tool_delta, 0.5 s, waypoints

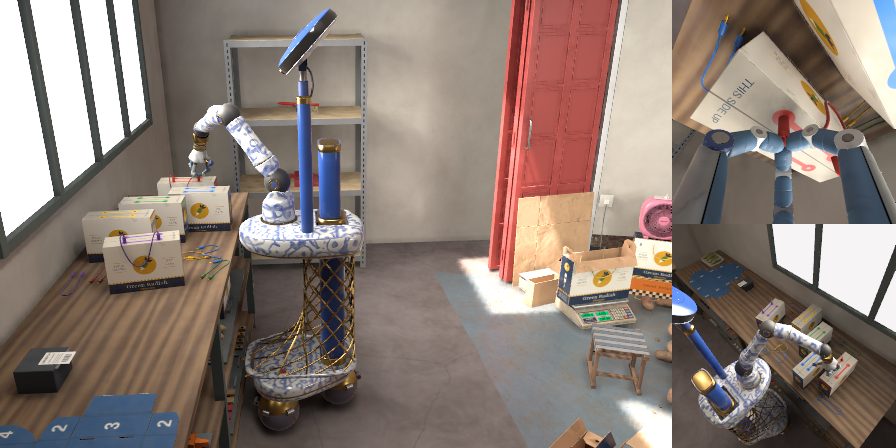R -680 829 2781, -22 96 18, -92 -15 -35, 1, tips 0 -9 131, 9 5 132, -6 2 133. Base. Camera 1039, 0 36 93, 100 1 0

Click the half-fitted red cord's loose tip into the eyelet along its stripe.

R496502487500500500520t500490503i508505501m490507500 B500500500
